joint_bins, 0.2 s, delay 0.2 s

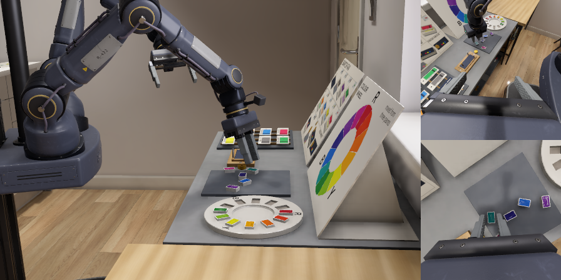R joints 6 48 9 87 120 -48 86, 586 -261 52, 23 -24 -94, -73 -68 0, 26. L joints -10 17 -5 112 38 47 75, 429 49 234, 13 -72 -68, -99 -13 -5, 110. Torso joints 461. Camera 234 -1562 453, 18 95 -25, 98 -19 -4

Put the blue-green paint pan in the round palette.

128 132 126 128 125 132 131 61 128 128 128 128 128 128 128 255 128
